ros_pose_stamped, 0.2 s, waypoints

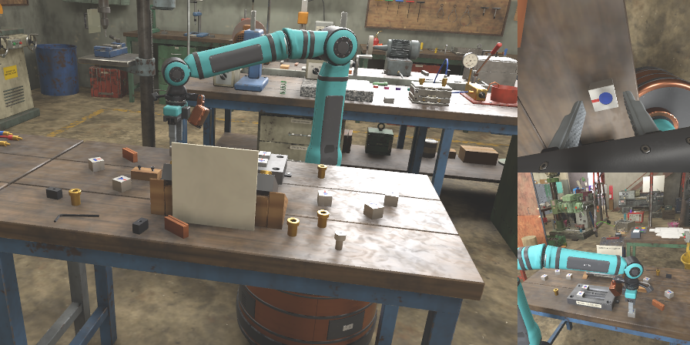R 365 -425 55, 0 0 -100, -98 -20 0, 52. Base. Camera 1651 324 524, -88 -31 -36, -35 94 5
pose: {position: {x: 0.3649, y: -0.4249, z: 0.0551}, orientation: {x: 0.773, y: -0.634, z: 0.001, w: 0.001}}
gripper: {position: 0.0522}
base: {forward: 0.0000, left: 0.0000, turn_left: 0.000}

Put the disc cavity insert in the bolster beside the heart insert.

pose: {position: {x: 0.3650, y: -0.4253, z: 0.0363}, orientation: {x: 0.775, y: -0.632, z: 0.001, w: 0.001}}
